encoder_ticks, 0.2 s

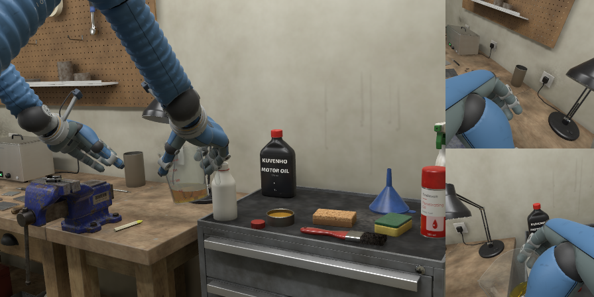R joints 135 -8 3 95 -50 23 92, 851 -48 198, 19 62 -76, 97 -23 5, 105, tips 26 7 198, 37 138 200, 7 138 200, -22 133 194. L joints 135 4 8 104 35 33 32, 875 257 181, 63 -39 -67, -53 -85 0, 99, tips 26 -13 198, 37 -137 200, 7 -138 200, -22 -139 194. Torso joints 296. Camera -217 -908 490, 81 55 -19, 55 -83 -6
3585,1961,2080,3132,1483,2305,3089,105,26,7,198,37,138,200,7,138,200,-22,133,194,3581,2092,2138,3236,2447,2423,2417,99,26,-13,198,37,-137,200,7,-138,200,-22,-139,194,296

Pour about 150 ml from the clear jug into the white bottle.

3615,1958,2079,3090,1399,2176,3100,91,28,41,197,37,117,199,7,128,198,-22,133,194,3576,2147,2178,3257,2334,2439,2427,100,26,-12,198,37,-138,200,7,-138,200,-22,-139,194,296
